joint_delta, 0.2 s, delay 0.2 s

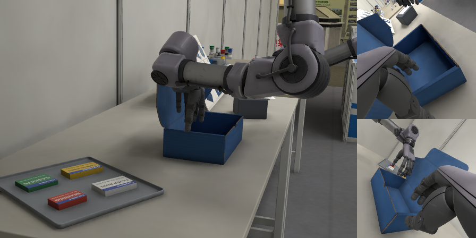R joints -40 33 105 -71 51 73, 230 -191 973, 20 46 -86, 36 79 50, 31, tips 15 24 125, 23 70 126, 5 69 126, -13 69 122, -33 71 110. L joints -18 15 110 -129 79 104, 281 136 933, 1 -1 -100, -22 98 -1, 89, tips 15 5 124, 25 -99 126, 5 -99 125, -15 -99 122, -38 -96 106. Torso joints 617. Base. Camera -268 1232 1242, 46 -85 -24, -88 -48 3

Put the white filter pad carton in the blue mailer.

R501499499499500500501t500500500i500500500m500499500r500500500l500500500 L444703456701369480499i500500500m500501501r500500500l501500500 B500500500
